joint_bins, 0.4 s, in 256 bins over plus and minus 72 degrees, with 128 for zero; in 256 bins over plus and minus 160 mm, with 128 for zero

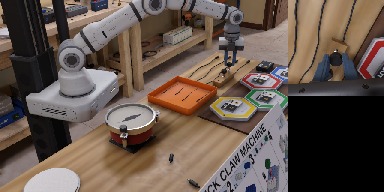R joints -33 57 54 0 69 -66, 657 393 78, 0 0 -100, 99 16 0, 24. Torso joints 419. Base. Camera 823 -1017 673, -35 80 -48, 93 37 -5

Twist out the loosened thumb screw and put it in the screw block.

128 130 130 128 125 128 0 128 128 128 128
